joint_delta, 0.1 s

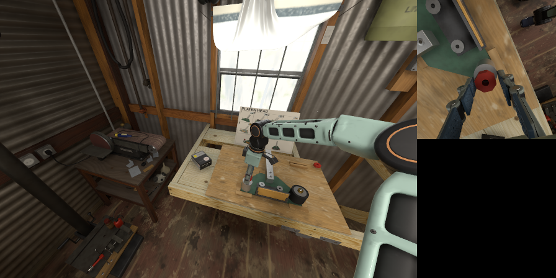R joints 10 47 57 95 -43 62 -33, 493 253 128, 1 2 -100, -100 -4 -1, 45. Torso joints 412. Base. Camera -6 182 688, 69 43 -58, 53 -85 0

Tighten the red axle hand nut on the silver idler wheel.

R525533552497455530274500 B500500500
